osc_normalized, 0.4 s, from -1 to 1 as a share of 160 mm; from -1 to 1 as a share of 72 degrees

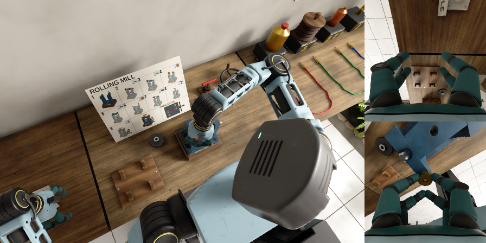R 269 13 233, -8 5 -100, -56 -83 0, 19, tips 19 -17 129, 19 18 131, -19 4 126, -19 -5 126. L 269 532 201, 0 0 -100, 100 1 0, 61, tips 19 39 131, 19 -39 131, -19 -39 131, -19 39 131. Base. Camera 104 183 915, 35 -21 -91, -44 -90 4

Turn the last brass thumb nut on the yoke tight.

[0.008, 0.024, 0.001, -0.006, 0.000, -0.154, 0.92, 0.000, 0.000, 0.000, 0.000, 0.000, 0.000, 0.000, 0.000, 0.000, 0.000, 0.000, 0.000, -0.003, 0.001, 0.000, 0.000, 0.000, 0.000, -0.10, 0.000, 0.000, 0.000, 0.000, 0.000, 0.000, 0.000, 0.000, 0.000, 0.000, 0.000, 0.000, 0.000, 0.000, 0.000]
